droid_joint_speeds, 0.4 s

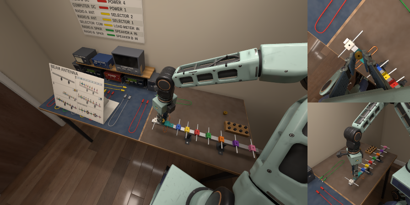R joints 9 46 79 122 -55 61 -154, 274 309 133, 0 0 -100, 96 -28 0, 22. Torso joints 346. Head 33 52. Camera -17 177 676, 52 34 -78, 55 -84 0

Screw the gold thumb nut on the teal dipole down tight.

[-0.13, -0.33, -0.30, 0.00, 0.34, -0.28, 1.46, 0.89, 0.000, 0.00, 0.00]
